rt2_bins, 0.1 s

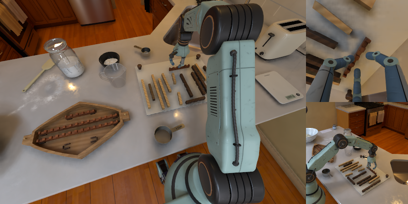R 577 -150 48, 1 -1 -100, 100 -6 1, 37, tips 0 -16 146, 27 17 147, -28 17 147. Base. Camera 37 190 596, 49 -15 -86, -30 -96 0

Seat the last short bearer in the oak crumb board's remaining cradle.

0 128 127 124 128 128 128 187 128 128 128 128 128 128 128 128 128 128 128 128
